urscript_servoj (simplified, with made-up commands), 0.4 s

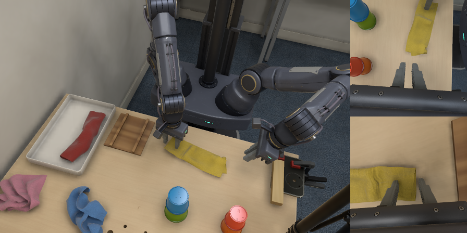R joints -46 35 -23 112 -5 43 40, 383 -47 17, 0 3 -100, -19 -98 -3, 40. L joints 58 40 85 90 -35 85 -62, 450 226 170, 0 -43 -90, -100 0 0, 13. Torso joints 325. Base. Camera 1049 124 988, -63 -16 -76, -31 95 6
right: servoj([-0.7989, 0.6082, -0.4090, 1.9579, -0.0812, 0.7536, 0.6904])
right: rq_move(162)
left: servoj([1.0161, 0.6906, 1.4868, 1.5677, -0.6095, 1.4773, -1.0900])
left: rq_move(225)
set_torso([0.325])
set_base([0.000, 0.000, 0.0000])

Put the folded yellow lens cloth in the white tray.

right: servoj([-0.7980, 0.6133, -0.4101, 1.9599, -0.0804, 0.7468, 0.6937])
